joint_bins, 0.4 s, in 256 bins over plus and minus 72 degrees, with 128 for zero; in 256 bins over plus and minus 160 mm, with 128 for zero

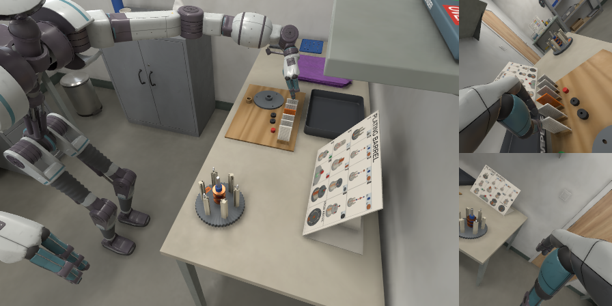R joints 26 66 36 129 72 -98 23, 515 -496 340, 0 0 -100, 100 0 0, 119, tips 21 -14 152, 30 130 154, 6 130 155. L joints 107 48 -86 42 139 -69 -102, 912 480 138, 30 -13 -94, -20 96 -19, 3, tips 22 -41 153, 24 -75 155, 8 -54 93. Torso joints 444. Base. Camera 915 -585 844, -20 65 -73, 96 27 -2

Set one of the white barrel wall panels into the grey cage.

128 128 128 128 128 128 128 255 128 128 128 128 128 128 128 128 128 128 128 128 128 128 128 128 8 128 128 128 128 128 128 128 128 128 128 128 128 128
